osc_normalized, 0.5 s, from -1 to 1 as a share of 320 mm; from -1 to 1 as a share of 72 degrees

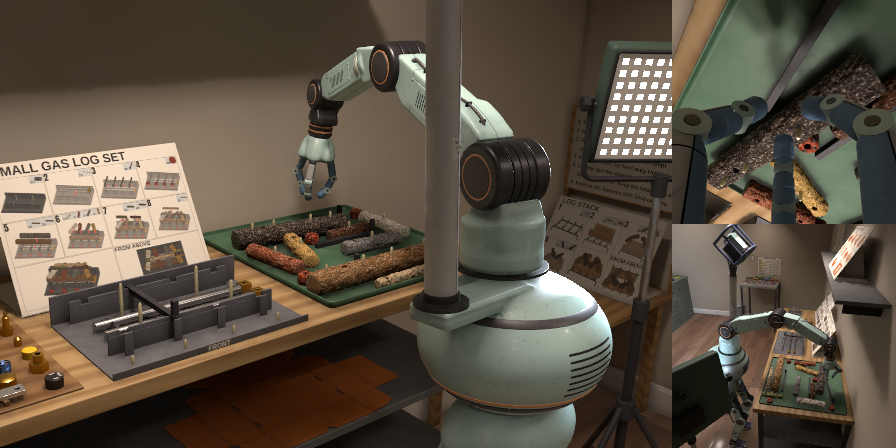R 683 -127 107, 11 7 -99, -98 -15 -12, 32, tips 0 -24 146, 21 12 146, -21 12 147. Base. Camera -848 1095 636, 73 -62 -30, -64 -77 3

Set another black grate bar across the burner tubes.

[0.087, -0.184, -0.139, 0.008, -0.015, -0.108, 0.55, 0.000, 0.000, 0.000, 0.000, 0.000, 0.000, 0.000, 0.000, 0.000, 0.000, 0.000, 0.000]
